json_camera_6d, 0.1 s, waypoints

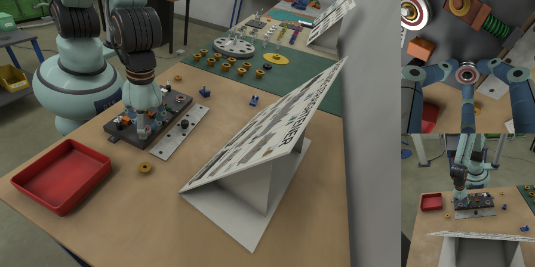R -150 -15 556, -12 72 69, 89 39 -25, 29, tips 0 -23 147, 18 11 146, -21 12 147. Base. Camera 423, 12 -72 -68
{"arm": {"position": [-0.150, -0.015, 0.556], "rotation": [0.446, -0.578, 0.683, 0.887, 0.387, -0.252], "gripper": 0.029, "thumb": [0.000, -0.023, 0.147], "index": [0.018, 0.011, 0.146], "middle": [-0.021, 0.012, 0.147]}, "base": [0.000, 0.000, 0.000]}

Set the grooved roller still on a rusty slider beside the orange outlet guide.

{"arm": {"position": [-0.150, -0.016, 0.556], "rotation": [0.446, -0.574, 0.687, 0.887, 0.388, -0.252], "gripper": 0.030, "thumb": [0.000, -0.024, 0.146], "index": [0.019, 0.012, 0.146], "middle": [-0.023, 0.013, 0.146]}, "base": [-0.001, 0.000, 0.000]}
